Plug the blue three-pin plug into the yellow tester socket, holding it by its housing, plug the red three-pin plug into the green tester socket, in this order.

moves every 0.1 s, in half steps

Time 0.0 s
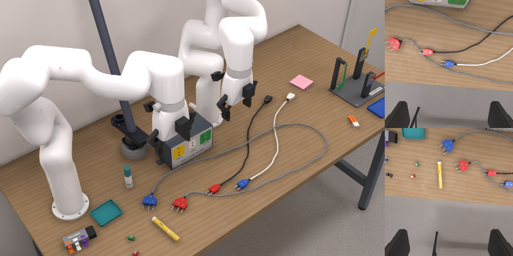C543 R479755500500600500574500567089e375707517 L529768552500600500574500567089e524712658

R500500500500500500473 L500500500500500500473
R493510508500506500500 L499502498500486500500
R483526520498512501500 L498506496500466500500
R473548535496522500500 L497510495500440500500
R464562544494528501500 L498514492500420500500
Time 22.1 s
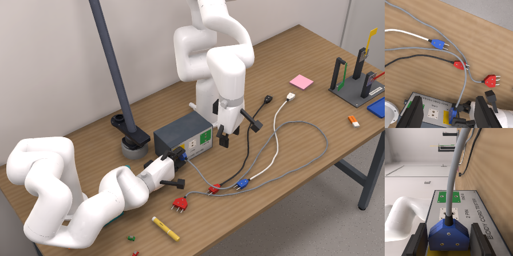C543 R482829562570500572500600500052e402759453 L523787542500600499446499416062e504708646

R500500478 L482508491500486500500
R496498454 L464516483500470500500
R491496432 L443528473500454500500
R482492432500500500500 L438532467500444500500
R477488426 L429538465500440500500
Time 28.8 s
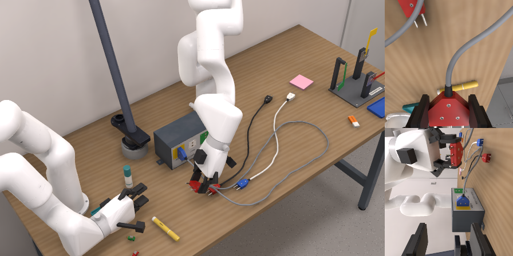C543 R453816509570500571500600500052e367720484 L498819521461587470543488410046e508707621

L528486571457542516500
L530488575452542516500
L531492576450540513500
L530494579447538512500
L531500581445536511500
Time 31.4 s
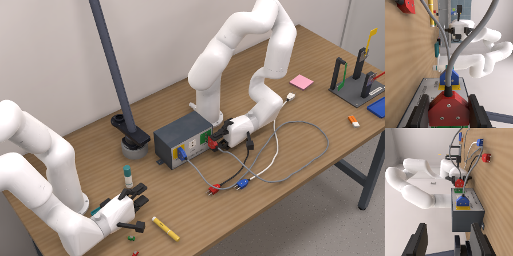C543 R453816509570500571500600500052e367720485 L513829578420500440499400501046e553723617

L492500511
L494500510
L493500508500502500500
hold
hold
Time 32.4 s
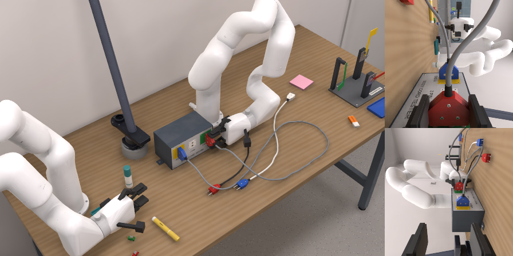C543 R453816509570500571500600500052e367720485 L510829582420500440499400501046e553723618

L479500520
L478500518501506502500
L480500517
hold
hold
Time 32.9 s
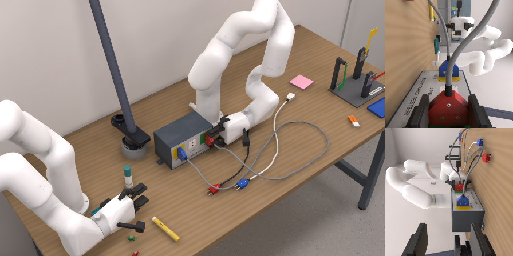C543 R453816509570500571500600500052e367720485 L510829583420500440500400501046e553723618

L487500509500506500500
L493500504500504500500
L499500498499502498500
L504500495499500498500
hold
hold
hold
L500500500500500500500
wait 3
L500500500500500500510
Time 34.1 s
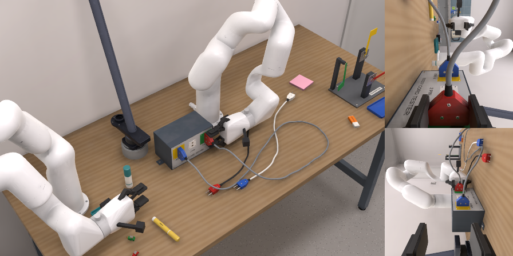C543 R453816509570500571500600500052e367720485 L510829583420500440500400501046e553723618

L500500500500500500506
hold
hold
hold
hold
L515500499499500498500
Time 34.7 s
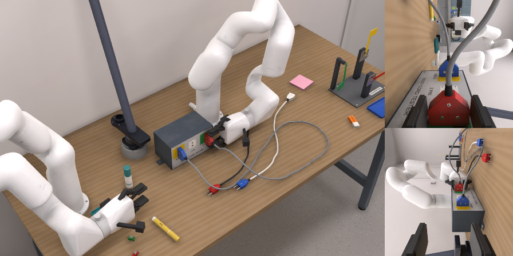C543 R453816509570500571500600500052e367720485 L510829583420500440500400501052e553723618

L532500497
L556496495
L564488498
L570476499
L562464501
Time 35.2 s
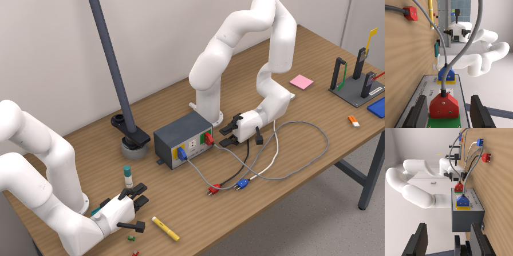C543 R453816509570500571500600500052e367720485 L523826582420501440499400501052e553722620

L554452508500500500500
L546444514
L534448518
L525458516
L515474510
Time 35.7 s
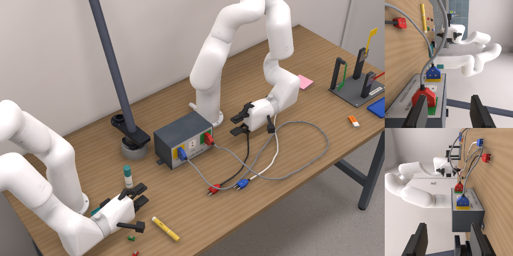C543 R453816509570500571500600500052e367720485 L532814585420501440498400501052e545716625

hold
L498498501
hold
hold
hold
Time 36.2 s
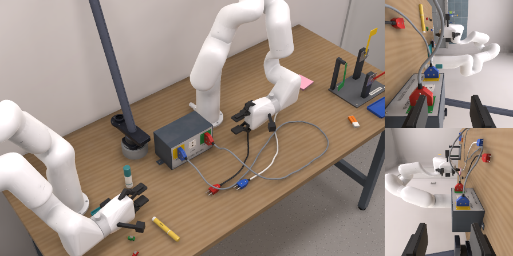C543 R453816509570500571500600500052e367720485 L532814586420501440498400501052e544715626

hold
hold
hold
hold
hold
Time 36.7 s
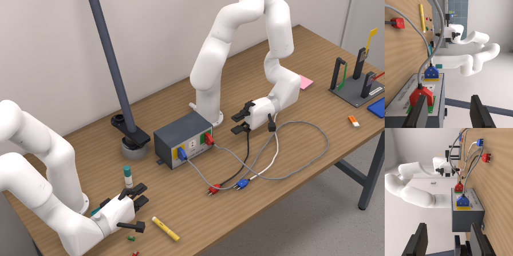C543 R453816509570500571500600500052e367720485 L532814586420501440499400501052e544715626

done
